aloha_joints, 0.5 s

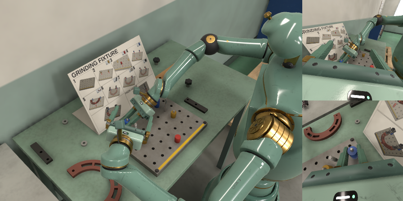R joints 98 -6 -119 66 62 -17 -125, 593 193 76, 45 67 -59, 83 -55 0, 25. L joints 38 65 -15 91 -56 84 -105, 495 309 282, 23 -97 -7, -96 -22 -16, 110. Torso joints 305. Base. Camera 192 858 960, 29 -66 -70, -90 -43 3
[0.660, 1.140, -0.261, 1.597, -0.983, 1.465, -1.831, 1.00, 1.719, -0.109, -2.070, 1.153, 1.088, -0.302, -2.174, 0.23, 0.305, 0.000, 0.000, 0.000]

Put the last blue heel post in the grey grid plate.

[0.659, 1.140, -0.261, 1.597, -0.983, 1.465, -1.832, 1.00, 1.672, -0.118, -2.069, 1.116, 1.045, -0.289, -2.174, 0.00, 0.305, 0.000, 0.000, -0.001]
